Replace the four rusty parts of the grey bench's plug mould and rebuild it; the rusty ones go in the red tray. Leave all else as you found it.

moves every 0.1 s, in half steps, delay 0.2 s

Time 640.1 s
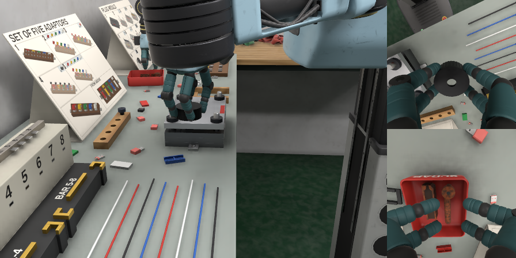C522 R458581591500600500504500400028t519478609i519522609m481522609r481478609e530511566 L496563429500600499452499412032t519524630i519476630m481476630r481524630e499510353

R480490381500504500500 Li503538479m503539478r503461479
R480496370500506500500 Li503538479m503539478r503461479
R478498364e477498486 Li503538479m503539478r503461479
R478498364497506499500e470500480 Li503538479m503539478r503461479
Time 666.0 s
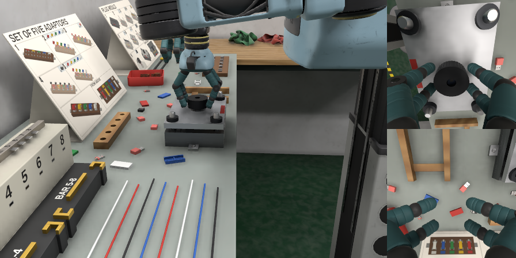C522 R483564537500600499490499400037t519474611i519526611m481526611r481474611e549505575 L500576480500600500400500496048t518532631i519468631m481468631r481532631e489513405

L502500499501348502500
L502500499500346500500
L502498499502346499500e503518497
L501498497503346501500
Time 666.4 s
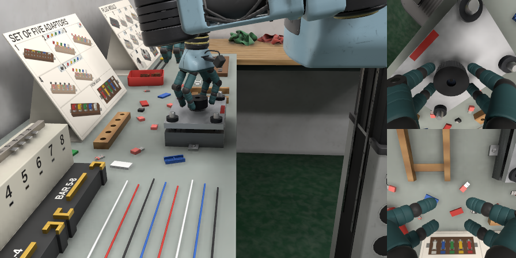C522 R483564537500600499490499400037t519474611i519526611m481526611r481474611e549505575 L500576481500600499440499420048t518532631i519468631m481468631r481532631e489516405

L501498497501348502500
L503500497500348500500
L503500497500348500500e504518500
L503500497501348502500
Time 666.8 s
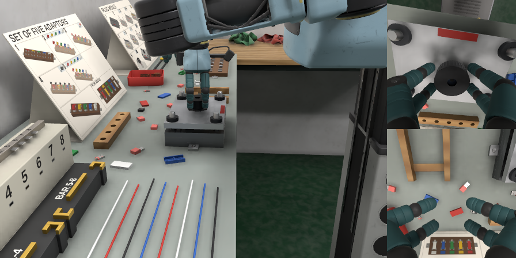C522 R483564537500600499490499400037t519474611i519526611m481526611r481474611e549505575 L500576481500600500525500403048t518532631i519468631m481468631r481532631e490519405

L501498497501348502500
L502498499501348502500
L503500497501346502500
L502500499501346502500
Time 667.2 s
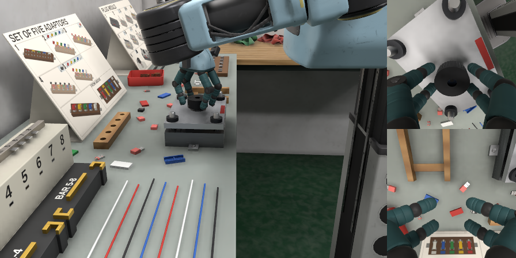C522 R483564537500600499490499400037t519474611i519526611m481526611r481474611e549505575 L500576480500600499591500458048t518532631i519468631m481468631r481532631e491523405

L501500497501348502500e511528500
L501498497501348502500
L501498497501348502500
L503498497501356502500e512526504
